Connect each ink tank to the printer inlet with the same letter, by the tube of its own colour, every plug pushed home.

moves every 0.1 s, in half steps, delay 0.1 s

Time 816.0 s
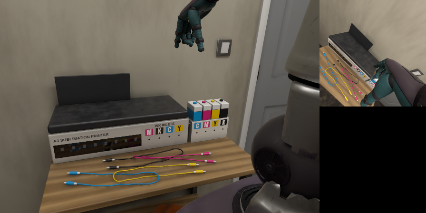C521 R522514414500600500452500588076t515488623i517604624m505553603r488556609l476567607e551453305

Rm500499489r501498481
Rm500499497l500502491
R500502500t500504501i500493501r500500495l501500496
R490512510500504504500t500512501i500484500
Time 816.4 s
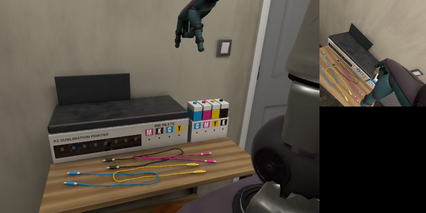C521 R522514414500600500452500588072t515488623i515605624m506544575r490540568l478539563e551453305

R474528524500510512500t500514501i500485497
R453550543502520520500t500512498i500487489
R438570556501526527500t500510493i501488484
R430584563504532532500t500512485i501489487
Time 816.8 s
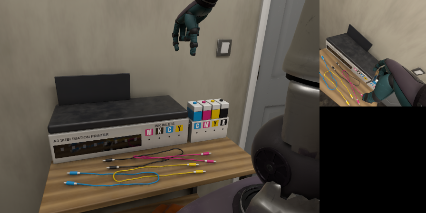C521 R518518418495600500457498590047t515502624i515586620m506543575r490540566l479539560e549453308

R431590565505536534500t500510485i501490494
R437592563505538534500t501511489i501490498
R446594558504538532500t501511496i500495500
R455592551503540530500t501510499i500495500
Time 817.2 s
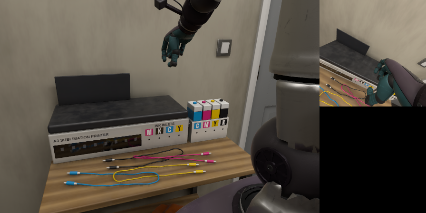C521 R506533429477597505476490597026t516516608i517571608m506543575r490540566l479539560e543454320

R469592543501542527500t500503500i500499500
R480590534500544525500t500502498i501493497m500500498r500501498l500500498
R493590525499544523500t500501499i500497500m500501500r500501500l500500499
R504590519498546522500t501503500r500500501
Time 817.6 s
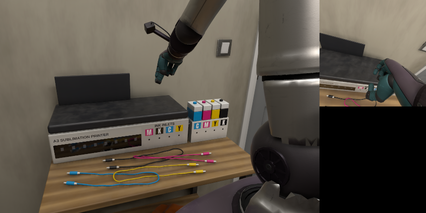C521 R498548437464592513501487599015t517525607i517567607m506543574r490540566l479539560e538456332

R512588509496546518500i500501501m500500501
R518588504497548515500t501506498i501494497m500500499r500500499l500500499
R523588496496548514500t500502500i500499500m500499500r500500499l500500501
R531586489495548512500i500501501m500500501r500500501
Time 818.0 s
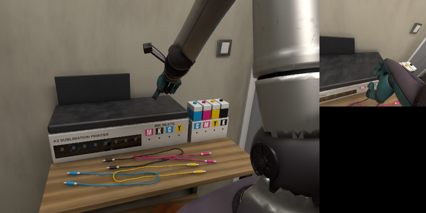C521 R499563440458588522529490595010t518529606i518564607m506544574r490540566l478539559e540460344

R536586482494548510500m500500501r500500501
R541582475494548506500
R543582466495548503500e479530549
R548578459494548501500
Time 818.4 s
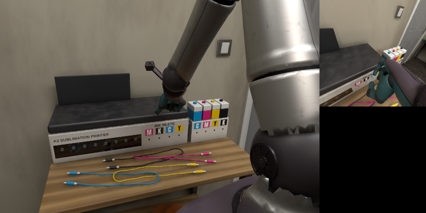C521 R505578438460586531555496584010t517529606i518565608m506543574r490540566l478539560e537464353

R550578451493548499500
R555574443491548496500
R556572436490548494500
R556566436488546495500
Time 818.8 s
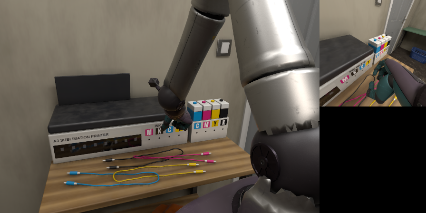C521 R513591431469588537576499565010t517529606i518565608m506543574r490540566l478539560e533469361

R553560440488542495500
R543548450491534496500
R532536463494526497500
R518520478
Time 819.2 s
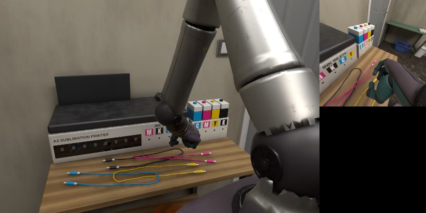C521 R522602421481591538590500544010t517529606i518565608m506543574r490540566l478539560e529474366

hold
hold
hold
hold
hold
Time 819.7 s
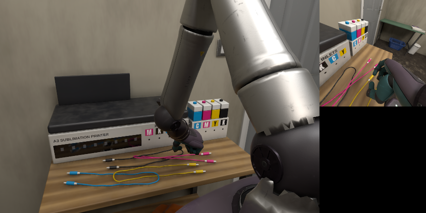C521 R524605419484591538592500539010t517529606i518565608m506543574r490540566l478539560e528476367

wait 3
R503498498
hold
hold
R506500499497510499500
R510500501497518499500
R514500504495530498500
R519500505495540498500
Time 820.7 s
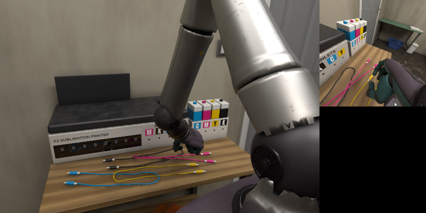C521 R525605419486592538594500535010t517529606i518565608m506543574r490540566l478539560e528476367

R522500506495546498500
R523502508495548498500
R523502508493548499500
R523502508493548499500
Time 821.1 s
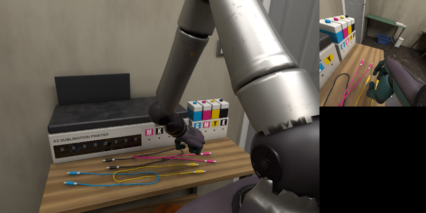C521 R529605420496593537599500511010t517529606i518565608m506543574r490540566l478539560e529478370

R523500508494548501500
R523502508494548501500
R523502508494548501500
R523502508492548502500
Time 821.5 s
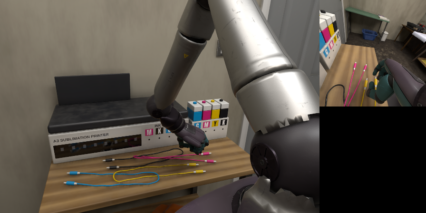C521 R533605421506594533598500483010t517529606i518565608m506543574r490540566l478539560e531481374

R523500508492548502500
R523500508493548504500
R523502508495548503500
R521502509495548503500
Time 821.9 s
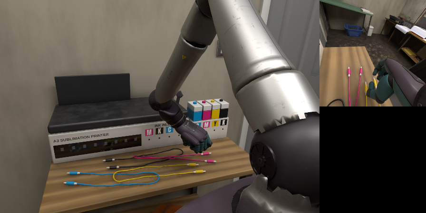C521 R537606422513596526590500456010t517529606i518565608m506543574r490540566l478539560e534485378

R523502508495548503500
R522500510496548505500
R524500509496548505500
R524500509496548505500
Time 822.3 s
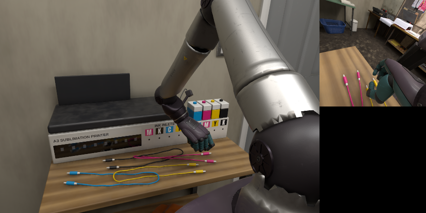C521 R541606424518596519574500432010t517529606i518565608m506543574r490540566l478539560e538490382

R524504509496548505500
R525510511497548506500e552538526
R529530511497542506500e560550533
R532550512498534505500e566562536
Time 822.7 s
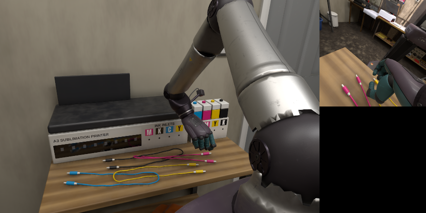C521 R544607425520597512552500414010t517529606i518565608m506543574r490540566l478539560e543495386

R530556508499520503500e547558531
R522550506
R514530504
hold
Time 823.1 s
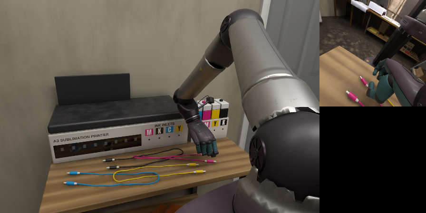C521 R549615427519598507538500408010t517529606i518565608m506543574r490540566l478539560e552504391

hold
hold
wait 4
R505514502500498500500t500498500i499502500
R509528504500496500500
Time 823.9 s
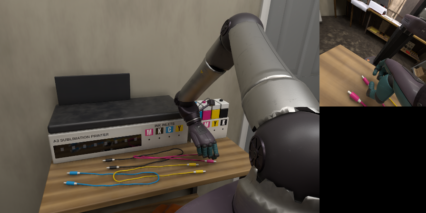C521 R550617428519598508538500408010t517529606i518565608m506543574r490540566l478539560e552505392

R510540506
R506536503500496500500
R504524500
hold
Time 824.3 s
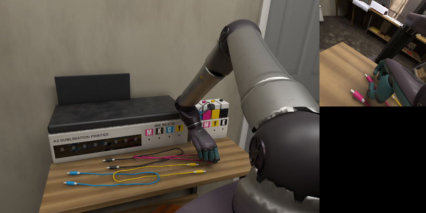C521 R551622429519598508540500408013t517527606i517567608m506543574r490540566l478539560e552509393

hold
hold
hold
R499502498
R499504498
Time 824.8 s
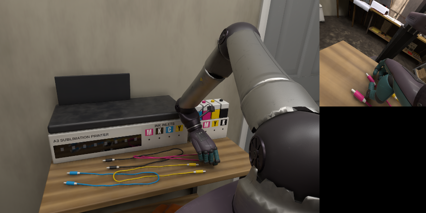C521 R552624429519598508540500409013t517527606i517567608m506543574r490540566l478539560e552510394

hold
R502504499
R502504499
R501506497
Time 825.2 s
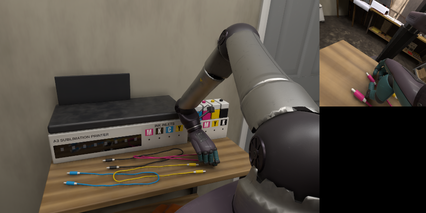C521 R552625429519598508540500409013t517527606i517567608m506543574r490540566l478539560e552511394

R501506497
R501506497
R501506497
R499506498
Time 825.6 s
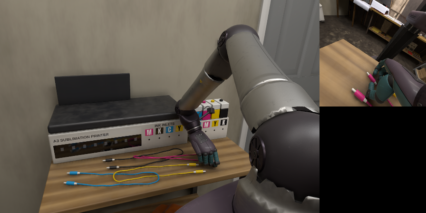C521 R552626429519598508540500409013t517527606i517567608m506543574r490540566l478539560e552512394

R499506498
R499506498
R501498497
hold
Rt500499501
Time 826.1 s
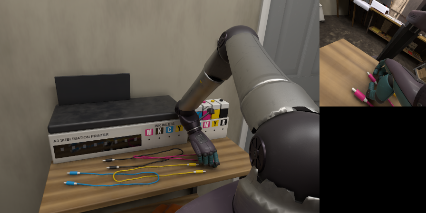C521 R552626429519598508540500409013t517528606i517567608m506543574r490540566l478539560e552512395

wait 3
R500500500502500499500t500505500i501495500
hold
Ri501495500
Ri500495500
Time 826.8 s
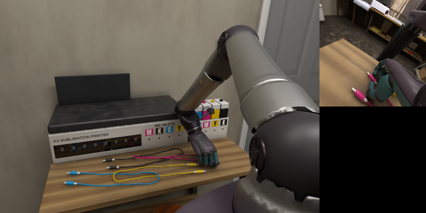C521 R552626429519598509541500409008t518530607i518563608m506543574r490540566l478539560e552512394

Ri500495500
Rt500502500i501495500
Rt500503500i501495500
Rt500502498i500497498r500500499l501500499
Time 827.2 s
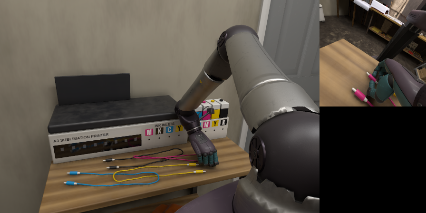C521 R552626429519598509540500409004t518532607i518558608m506543574r490540566l478539560e552512394

Rt501509495i501492494m500500497r500500497l501500497
Rt502515491i503487490
Rt502514493i503488492m500500497r500500497l501500497
Rt502510496i502491496m500500497r500500497l501501497
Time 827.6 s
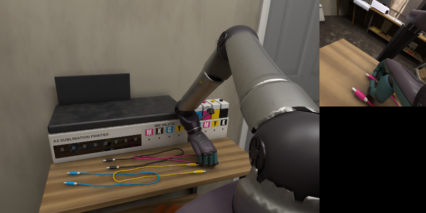C521 R552627429519598509540500409000t517535605i519556606m506543572r490540564l479539558e552512394

Rt501506498i501494498m500500497r500500497
Rm500500497r500500497l500500498
Ri501493497m500500497r500500497l500500498
Rm500500497l500500498
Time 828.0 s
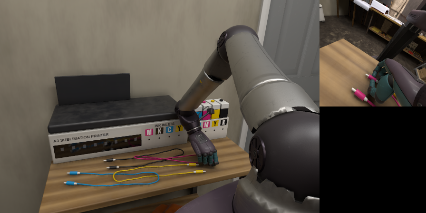C521 R552627429519598509540500409000t518535606i519556607m506543569r490540560l479540555e552512394

R501488497m500500497r500501497l500501498
R501466497
R494436501500496500500m500501498l500501499
R482406505500490500500
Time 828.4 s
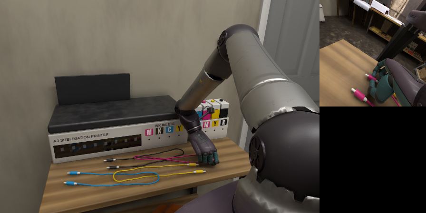C521 R552625429519598509541500409000t517535606i520556608m506543565r490541557l479540552e552511394

R462398510500478500500m500501498r499501499l500501499
R440408516500468500500
R427432516499458498500t502507496i501492495r500502499
R420454518500454500500t502506497i500493496
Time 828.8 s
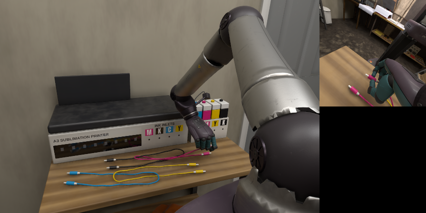C521 R547609430518598511550501413001t517535606i520556608m506545563r490542556l478542551e550501390

R426468515500454500500
R431478512500454500500
R435486507500454500500
R440492504500452500500
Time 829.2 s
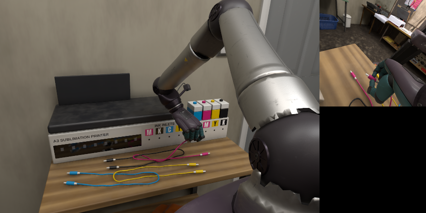C521 R534603434515598515571500429001t518535606i519556607m506545563r490543556l478542551e542497388

R444498502500452500500
R448502497500454500500
R448504497498454501500
R451506495498454501500
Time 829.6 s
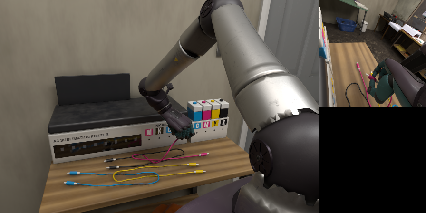C521 R523602435510598518588500452001t518535606i519556607m506545563r490543556l478542551e537496386

R452508497499452503500
R453510494500452500500
R453508494500452500500
R451508495500454500500
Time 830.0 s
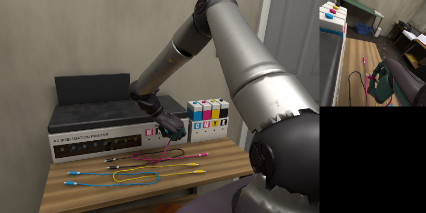C521 R515604434504598519597500477001t518535606i519556607m506545563r490543556l478542551e533494385

R451508495498454501500
R452508497498454501500
R455510498498454501500
R456514500500456500500
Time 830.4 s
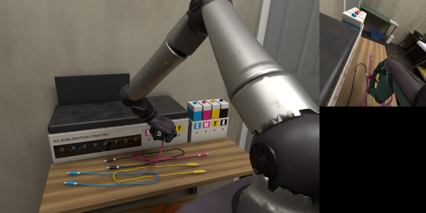C521 R506605434499598518600500504001t518535606i519556607m506545563r490543556l478542551e530494384

R460524507500462500500
R465538520500472500500
R474544531500484500500
R483544530
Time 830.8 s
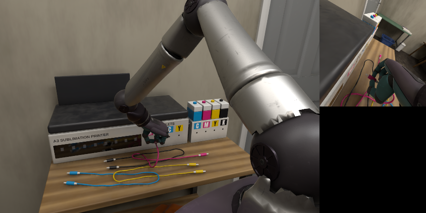C521 R499609435495598517596500527001t518535606i519556607m506545563r490543556l478542551e527495384

R492532523
R497516511501498502500
hold
hold
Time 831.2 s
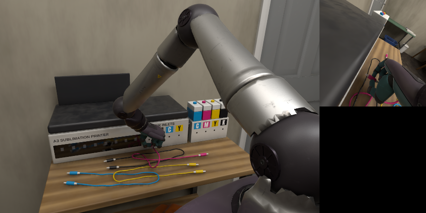C521 R496616439495598517595500530001t518535606i519556607m506545563r490543556l478542551e525502387

hold
hold
R502500499
hold
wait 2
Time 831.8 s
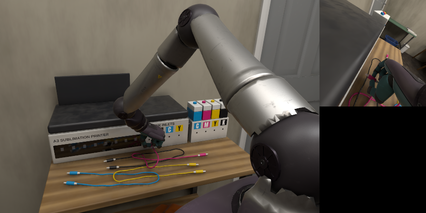C521 R496616439494598517595500531001t518535606i519556607m506545563r490543556l478542551e525501387

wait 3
R500498504500496500500
R499498510500492500500
R499498514500486500500
R498498517497486499500
